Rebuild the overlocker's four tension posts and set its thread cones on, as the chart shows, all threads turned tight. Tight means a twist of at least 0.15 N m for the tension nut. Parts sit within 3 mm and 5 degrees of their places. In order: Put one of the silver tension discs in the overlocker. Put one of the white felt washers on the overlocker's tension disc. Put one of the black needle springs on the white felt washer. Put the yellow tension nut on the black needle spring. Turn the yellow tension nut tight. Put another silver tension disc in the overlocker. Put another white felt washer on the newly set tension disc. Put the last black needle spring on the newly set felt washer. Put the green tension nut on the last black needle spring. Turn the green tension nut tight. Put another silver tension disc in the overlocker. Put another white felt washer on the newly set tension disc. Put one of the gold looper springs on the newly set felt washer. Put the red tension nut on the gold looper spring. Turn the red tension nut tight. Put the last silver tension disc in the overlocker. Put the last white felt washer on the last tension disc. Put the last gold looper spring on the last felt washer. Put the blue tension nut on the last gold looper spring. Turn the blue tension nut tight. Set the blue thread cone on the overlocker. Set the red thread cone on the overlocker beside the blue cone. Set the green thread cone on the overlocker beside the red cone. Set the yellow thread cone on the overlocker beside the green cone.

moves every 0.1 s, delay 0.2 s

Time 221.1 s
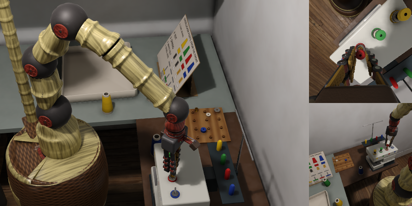C542 R520800500500600500555500583024e439671530

R498505500
R498502500
hold
hold
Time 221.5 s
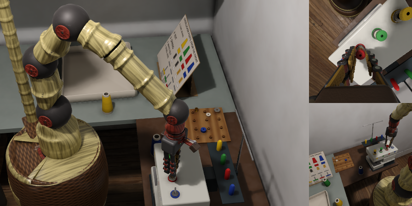C542 R520803500500600500555500583025e441672529

R499499501500523500500
R499499501500546501500
R499499501499558501500
R499499501499559501500
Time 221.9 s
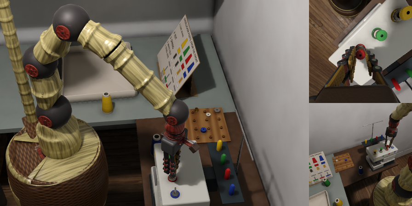C542 R520803500500600500563500577024e441672529

R499499501499560500500
R499499500500560500500
R499499500500560500500
R499499500500559500500
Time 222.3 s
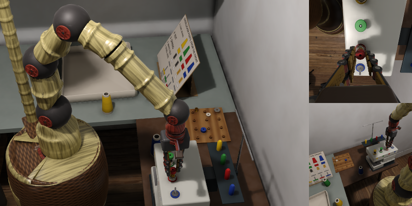C542 R520803500500600500600500506024e441672530

R499499500500559500500
R499499500500560501500
R499499500500560501500
R499499500500560500500
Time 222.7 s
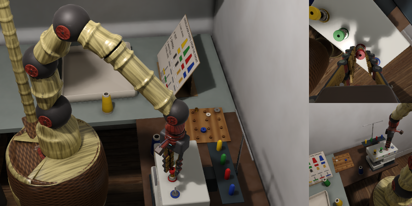C542 R520803500500600500572500430024e441672529

R499499500499559500500
R499499500499559500500
R499499500500560500500
R499499500500560500500
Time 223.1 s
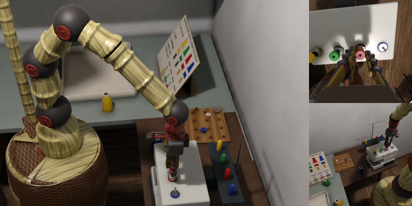C542 R520803500500600500496500400024e441672529

R499499500500560500500
R499499500499559500500
R498499500499560500500
R498499500499560500500
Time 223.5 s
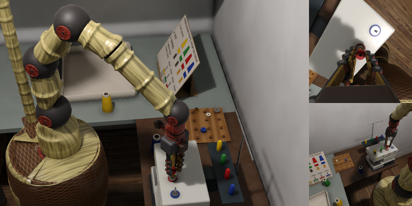C542 R520803500500600500424500436024e442672529

R498499500500560500500
R498499500500559500500
R499499501500559501500
R499499501499559501500
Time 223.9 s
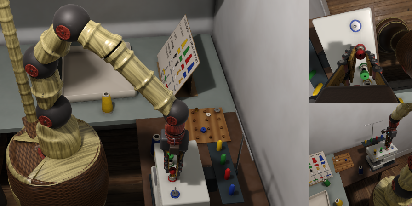C542 R520803500500600500401500514024e441672529

R499499501499560501500
R499499501499560500500
R499499501500560500500
R499499501500556500500
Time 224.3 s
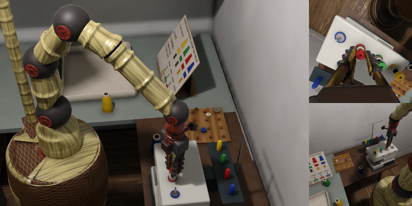C542 R520803500500600500435500576024e441672529

R499499501500536500500
R498499501500515500500
hold
hold
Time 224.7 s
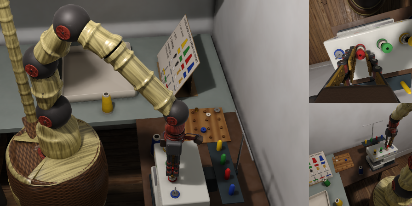C542 R520804500500600500509500600024e441672529

R498499500500499500508
hold
hold
hold
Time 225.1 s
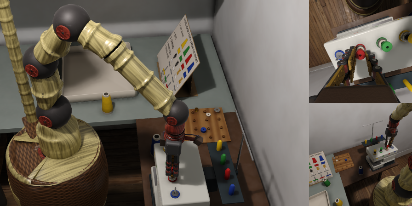C542 R520804500500600500514500599024e441672529

hold
hold
R499498501500497500500
R499498501500477500500
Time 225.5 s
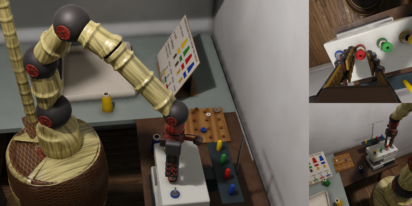C542 R520804500500600500514500599033e441672529

R499498500500455499500
R499498500500443499500
R498498500500441499500
R498499500500441500500
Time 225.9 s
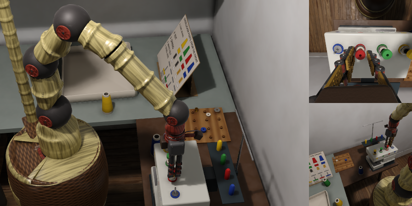C542 R520804500500600500473500596033e441672529

R499499500500441500500
R499499500501440500500
R499498500501440499500
R499498500501441499500
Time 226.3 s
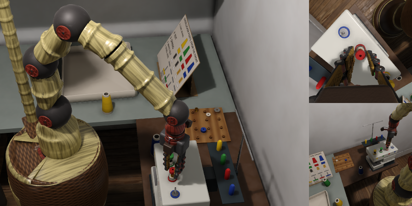C542 R520804500500600500411500546033e441672529

R499498500500441499500
R499498500500440499500
R499499500500440500500
R499499501500441500500
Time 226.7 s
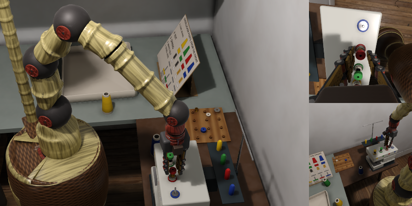C542 R520804500500600500406500465033e441672529

R499499501500441500500
R499498501501440499500
R498498501501440499500
R499498501500441499500
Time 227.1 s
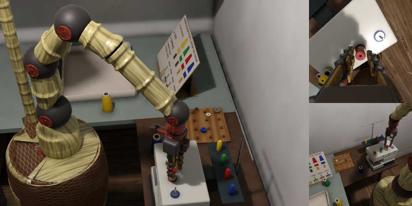C542 R520804500500600500463500407033e442672529

R499498501500441499500
R499498501500440500500
R498499500500440500500
R498499500500441499500
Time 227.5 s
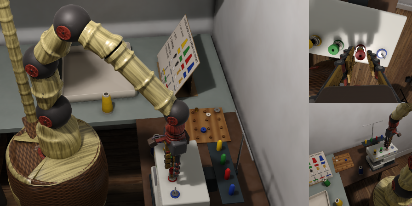C542 R520804500500600500544500410033e441672529

R498499501501441499500
R498498501501440499500
R498498501500440500500
R498498501500441499500
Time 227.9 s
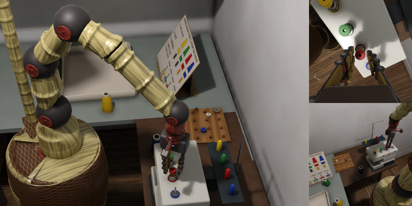C542 R520804500500600501596500473033e441672529

R498498501500441499500
R498499500500441499500
R498499500500444500500
R498498500500463500500
